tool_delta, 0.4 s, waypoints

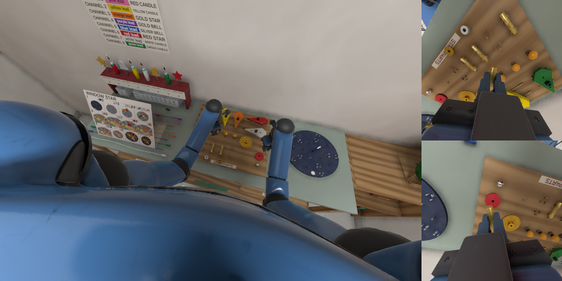R 309 752 332, -1 100 0, -99 -1 -17, 12. L 15 752 436, 0 100 -1, -36 1 93, 12. Base. Camera 881, 0 89 45, 100 0 0

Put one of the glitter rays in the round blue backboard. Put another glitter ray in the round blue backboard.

R500500500500500509488 L500500500500500500488 B500500500
